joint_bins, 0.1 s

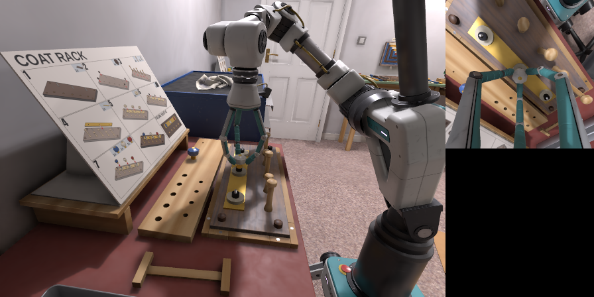R joints 154 20 -114 102 -53 77 143, 507 36 69, 0 0 -100, -27 96 0, 29, tips 0 -20 199, 18 11 199, -18 10 199. Torso joints 102. Base. Camera 485 605 362, 11 -90 -42, -99 -13 3

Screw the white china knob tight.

128 128 129 129 127 128 126 22 128 122 130 134 132 131 122 132 131 128 128 128 128
